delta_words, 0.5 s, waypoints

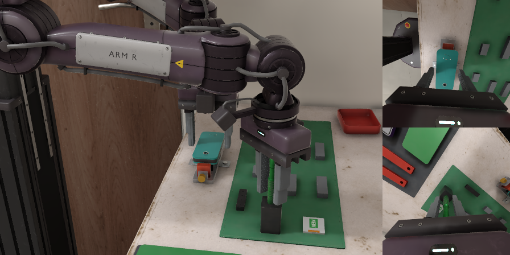R 111 425 663, 0 100 0, -51 0 86, 30. L 20 445 886, 0 100 0, 98 0 -20, 62. Base. Camera 496, -2 42 91, 100 4 0

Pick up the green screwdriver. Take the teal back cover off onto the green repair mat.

R down 5 tipaway 0 close 30 L left 1 near 1 close 21
